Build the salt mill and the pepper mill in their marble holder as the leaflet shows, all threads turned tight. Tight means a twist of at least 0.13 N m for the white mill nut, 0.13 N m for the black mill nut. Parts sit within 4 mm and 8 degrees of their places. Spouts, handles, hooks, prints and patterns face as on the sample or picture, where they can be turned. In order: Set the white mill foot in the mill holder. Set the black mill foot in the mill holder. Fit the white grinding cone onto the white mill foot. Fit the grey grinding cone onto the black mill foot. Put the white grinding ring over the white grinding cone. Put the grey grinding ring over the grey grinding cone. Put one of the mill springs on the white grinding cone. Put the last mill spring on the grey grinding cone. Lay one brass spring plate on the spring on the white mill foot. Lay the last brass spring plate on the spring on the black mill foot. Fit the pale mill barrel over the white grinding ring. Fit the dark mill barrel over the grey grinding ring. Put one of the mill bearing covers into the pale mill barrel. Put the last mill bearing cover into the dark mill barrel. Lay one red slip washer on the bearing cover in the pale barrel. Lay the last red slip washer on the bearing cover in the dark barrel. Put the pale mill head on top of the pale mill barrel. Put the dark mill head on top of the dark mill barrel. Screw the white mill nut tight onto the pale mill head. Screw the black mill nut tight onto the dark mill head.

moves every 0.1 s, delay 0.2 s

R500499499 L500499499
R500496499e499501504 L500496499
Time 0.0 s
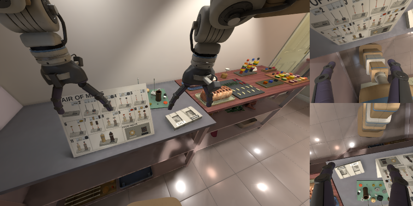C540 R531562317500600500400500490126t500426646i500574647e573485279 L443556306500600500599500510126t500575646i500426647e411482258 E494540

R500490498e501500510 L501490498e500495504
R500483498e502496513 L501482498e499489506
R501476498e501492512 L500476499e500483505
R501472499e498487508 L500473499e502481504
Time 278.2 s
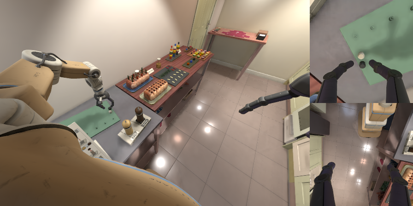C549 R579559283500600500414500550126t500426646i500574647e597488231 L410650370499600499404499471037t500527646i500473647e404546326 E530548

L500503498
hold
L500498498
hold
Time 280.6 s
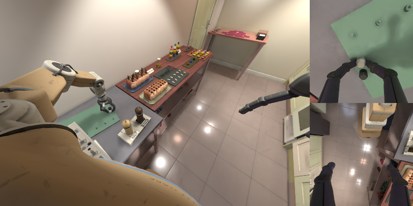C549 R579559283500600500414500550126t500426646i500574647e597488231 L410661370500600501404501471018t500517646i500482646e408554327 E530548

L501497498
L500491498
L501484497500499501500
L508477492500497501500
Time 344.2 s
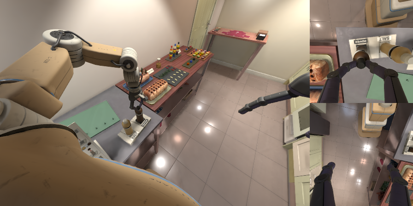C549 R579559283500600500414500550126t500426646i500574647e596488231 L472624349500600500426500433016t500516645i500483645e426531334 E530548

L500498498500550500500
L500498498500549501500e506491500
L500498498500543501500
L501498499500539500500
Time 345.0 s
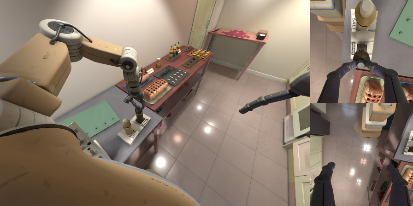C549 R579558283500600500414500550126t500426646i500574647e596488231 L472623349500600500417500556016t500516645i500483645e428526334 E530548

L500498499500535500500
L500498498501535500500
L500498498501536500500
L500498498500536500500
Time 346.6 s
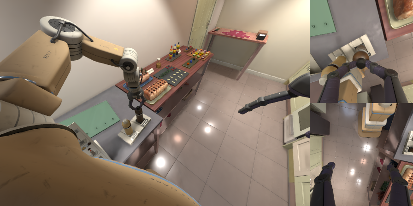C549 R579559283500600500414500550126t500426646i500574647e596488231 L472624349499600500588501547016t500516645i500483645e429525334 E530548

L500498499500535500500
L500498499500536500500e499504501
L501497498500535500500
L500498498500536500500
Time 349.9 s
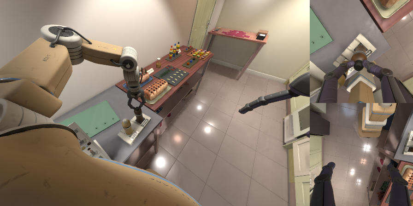C549 R579558283500600500414500550126t500426646i500574647e596488231 L472623349500600500597500523017t500509646i500476647e427530334 E530548

L500498499t500499500i500500501
L499498498501498500500t500502501i500495501
L500498498501497500500t500504501i500493501
L500498498500493500500t500495498i500510497
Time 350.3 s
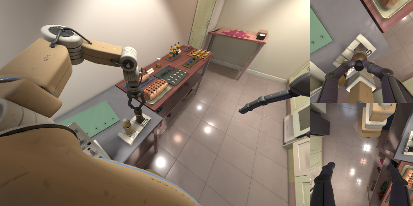C549 R579558283500600500414500550126t500426646i500574647e596488231 L472623349500600500597500525018t500511646i500476647e426530334 E530548

L500499498500483500500t500486494i500523493
L500499498500478500500t500482492i500527490
L501498498500486500500t500483492
Lt500481490i500528488
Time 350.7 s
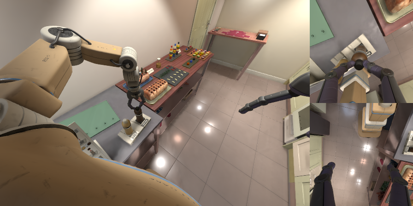C549 R579558283500600500414500550126t500426646i500574647e596488231 L472623349500600500590500544016t500510646i500477646e426531334 E530548

Lt500478488i500533485
Lt500475485i500538481
Lt500473483i500541477
Lt500471481i500545474
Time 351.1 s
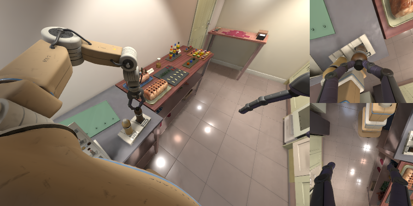C549 R579558283500600500414500550126t500426646i500574647e596488231 L472623349500600500588500548015t500509646i500478646e426531334 E530548

L500498498500503500500t500470480i500546472
L500499498500511500500
L500499498500517500500
L500498498500519500500
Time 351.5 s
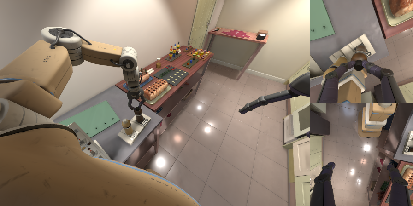C549 R579558283500600500414500550126t500426646i500574647e596488231 L472623349500600500591500541013t500508645i500478646e426531334 E530548

L500498498500520500500
L501498499501520500500e504495500
L501498499501517500500
L500498498500510500500
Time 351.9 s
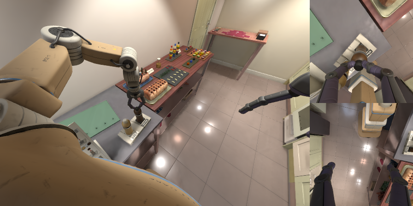C549 R579558283500600500414500550126t500426646i500574647e596488231 L472623349500600500599500517013t500508645i500478646e426530334 E530548

hold
hold
L500498499500506500500
L500498498500512500500
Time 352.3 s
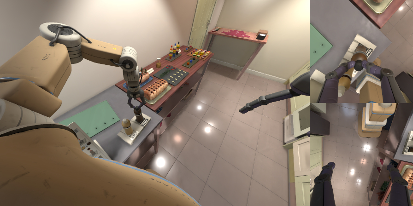C549 R579558283500600500414500550126t500426646i500574647e596487231 L472623349500600500600500504013t500508645i500478646e427528334 E530548

L501498498500515500500
L501498498500516500500
L500498498500515500500
L500498498500514500500
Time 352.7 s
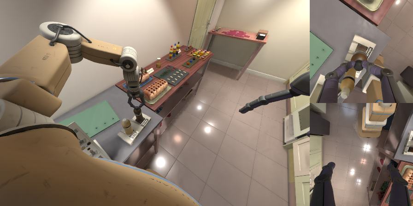C549 R579558283500600500414500550126t500426646i500574647e596487231 L472623349500600500599500484013t500508645i500478646e427528334 E530548

L500498498500509500500
hold
hold
Lt500478487i500537481
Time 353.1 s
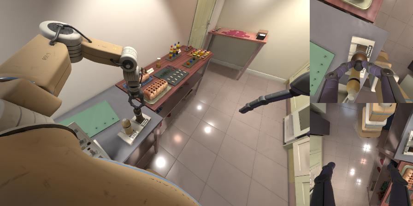C549 R579558283500600500414500550126t500426646i500574647e596487231 L472623349500600500596500472013t500508645i500479646e427528334 E530548

L501498498501499499500t500492497i500514496
L501498498501498499500t500501500i500499500
L500498498500498500500t500503500i500497500
Lt500504499i500495500
Lt500513500i500494500
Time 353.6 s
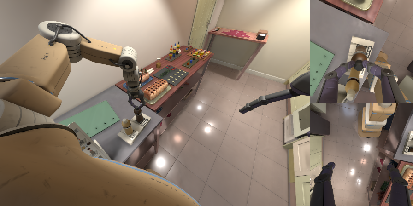C549 R579558283500600500414500550126t500426646i500574647e596487231 L472623349500600500597500474018t500511646i500476647e427528334 E530548

Lt500503501i500504500
Lt500502501i500505500
Lt500501500i500505500
Li500505500
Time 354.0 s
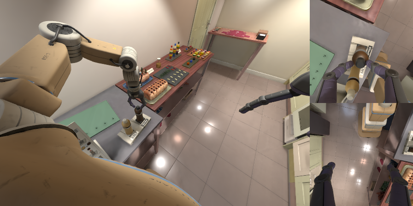C549 R579558283500600500414500550126t500426646i500574647e596487231 L472623349500600500597500474027t500518646i500475647e427528334 E530548

Li500505500
Li500505500
Lt500493498i500509497
Lt500480492i500526487
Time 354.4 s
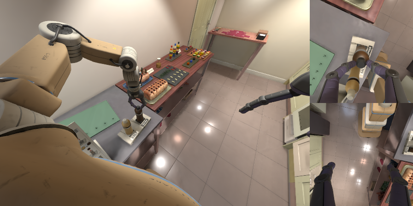C549 R579558283500600500414500550126t500426646i500574647e596487231 L472623349500600500597500474024t500520646i500480647e427528334 E530548

Lt500470484i500540475
Lt500469483i500543472
Lt500469483i500543472
hold
hold
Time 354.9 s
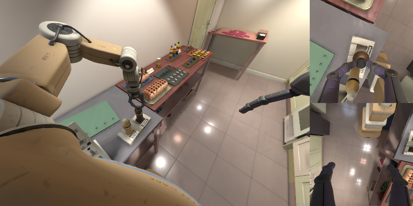C549 R579558283500600500414500550126t500426646i500574647e596487231 L472623349500600500597500475018t500517645i500483645e427528334 E530548

hold
hold
hold
L501497498
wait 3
L500497498500508500500
L500498498500516500500
L501498498500519500500
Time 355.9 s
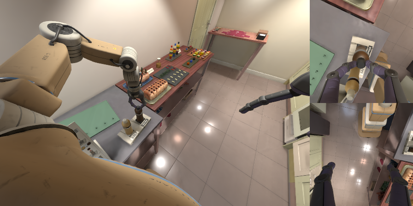C549 R579558283500600500414500550126t500426646i500574647e596487231 L472623349500600500597500475017t500516645i500482645e427528334 E530548

L501498498500518500500
L501497498500511500500
hold
L500498499
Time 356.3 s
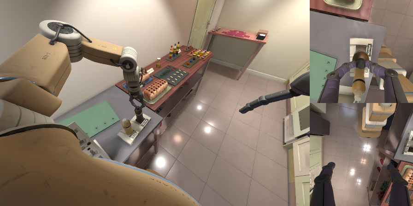C549 R579558283500600500414500550126t500426646i500574647e596487231 L472623349500600500587500450017t500516645i500482645e428527334 E530548

hold
hold
L500498498501508500500
L500498498501516500500
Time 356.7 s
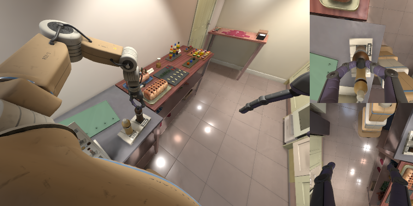C549 R579558283500600500414500550126t500426646i500574647e596487231 L472623349500600500586500449017t500516645i500482645e427527334 E530548

L501497498500519500500
L501497498500518500500
L500497498500512500500
hold
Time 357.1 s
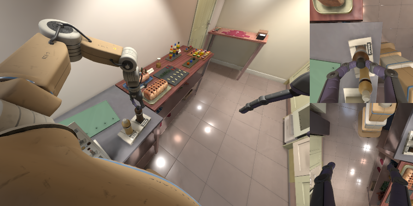C549 R579558283500600500414500550126t500426646i500574647e596487231 L472623349500600500574500432017t500516645i500483645e428526334 E530548

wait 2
Lt500484493i500524489
Lt500499500i500501500
Lt500502500i500498500
L501496498t500504500i500497500
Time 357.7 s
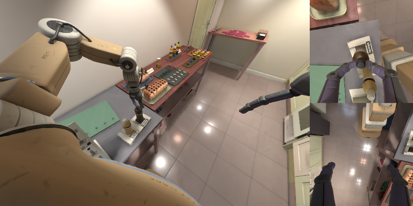C549 R579558283500600500414500550126t500426646i500574647e596487231 L472623349500600500569500428017t500516645i500482646e428526334 E530548

L500492499e502493499
L500487499
L500479498
L501471498t500502500i500499500
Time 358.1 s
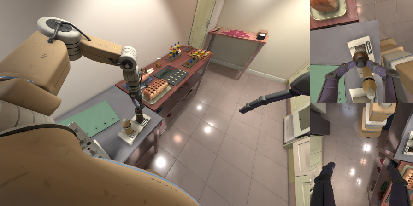C549 R579558283500600500414500550126t500426646i500574647e596487231 L472621349500600500569500427025t500520645i500479646e428525334 E530548

L500462498t500502501
L500455498t500502501i500498501
L500453498t500502501
L500454499e502470490
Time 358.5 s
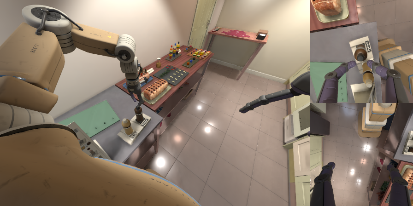C549 R579558283500600500414500550126t500426646i500574647e596487231 L472607349501600501569500427028t500522646i500478646e425516331 E530548

L501460498e504470489
L501467498e506476490
L500478498e505484493
L500487499e505490496
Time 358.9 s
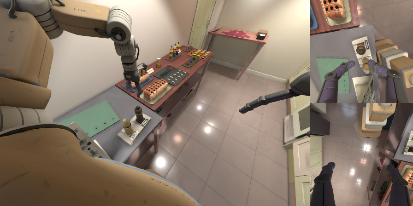C549 R579558283500600500414500550126t500426646i500574647e596488231 L472590349501600501568500427031t500524646i500477647e425504326 E530548

L500494499e504495498
hold
hold
hold
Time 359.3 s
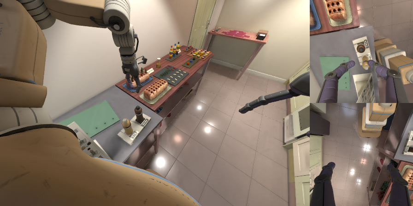C549 R579558283500600500414500550126t500426646i500574647e596487231 L472585349500600500569500427031t500524646i500477647e425501325 E530548

hold
hold
L500499498
L500500498
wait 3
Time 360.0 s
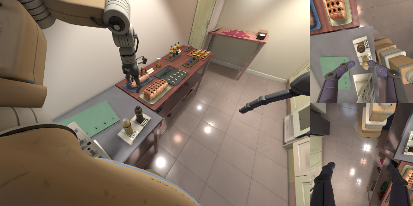C549 R579558283500600500414500550126t500426646i500574647e596487231 L472586349500600500569500427031t500524646i500477647e425502325 E530548

hold
hold
hold
hold
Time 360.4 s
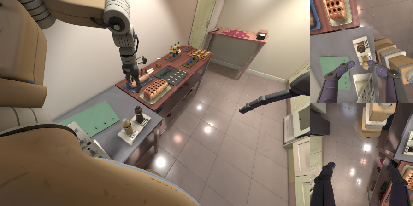C549 R579558283500600500414500550126t500426646i500574647e596487231 L472586349500600500569500427031t500524646i500477647e425502325 E530548

hold
hold
hold
hold
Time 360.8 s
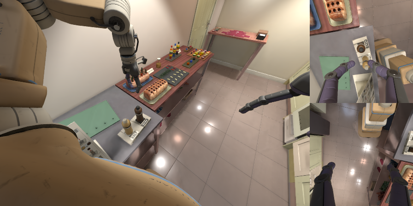C549 R579558283500600500414500550126t500426646i500574647e596487231 L472586349500600500569500427031t500524646i500477647e425502325 E530548

done
